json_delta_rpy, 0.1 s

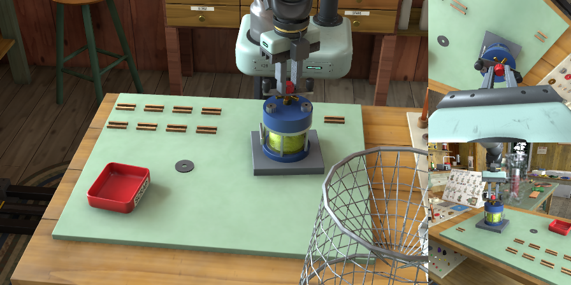R 577 56 186, 0 0 -100, -58 82 0, 22. Base. Camera 1685 81 855, -79 -13 -59, -14 99 -3

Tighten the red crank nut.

{"arm": {"rotation": {"roll": 0.0, "pitch": 0.0, "yaw": -0.2}, "grip": 0.34}}
